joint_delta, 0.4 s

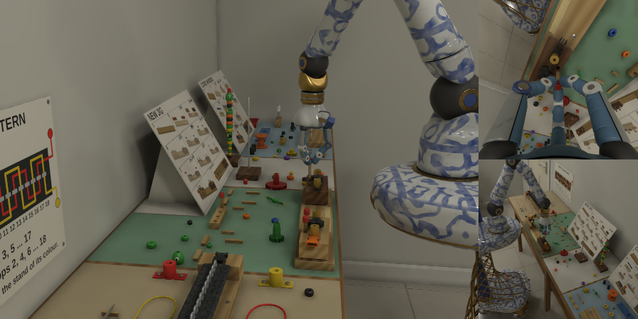R joints -15 24 -45 129 29 37 -52, 373 -145 132, 0 -1 -100, 100 1 0, 7, tips 0 -11 146, 9 5 146, -11 7 146. Torso joints 566. Base. Camera 349 1173 503, 15 -95 -27, -99 -16 -1

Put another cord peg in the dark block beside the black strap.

R531524533507534470469493t500512494i485491490m515491491 B500500500
